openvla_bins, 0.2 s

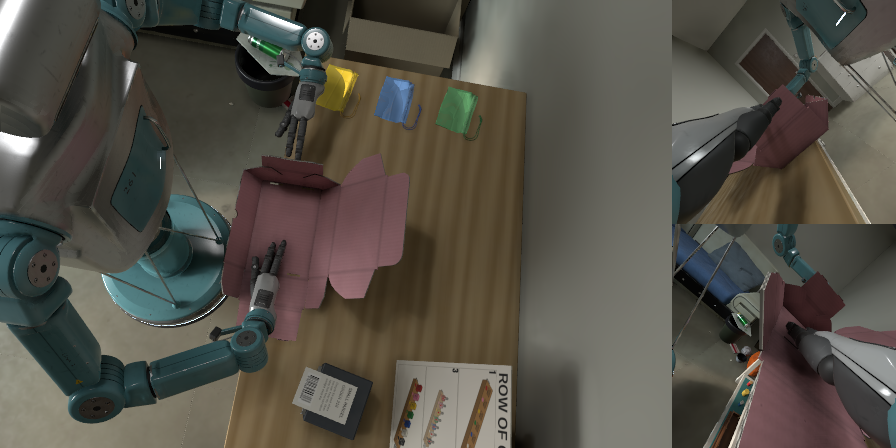R -159 147 1163, 1 0 100, 24 -97 0, 30, tips 55 104 74, 27 143 96, 5 154 101. L -91 -203 1175, -13 73 67, 7 -66 74, 30, tips 56 -104 74, 27 -144 97, 4 -156 99. Base. Camera 1919, 8 -30 -95

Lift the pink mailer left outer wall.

128 128 128 128 128 128 39 128 128 128 128 128 129 128 128 127 129 115 132 132 129 126 81 128 128 128 128 128 128 128 128 129 128 128 128
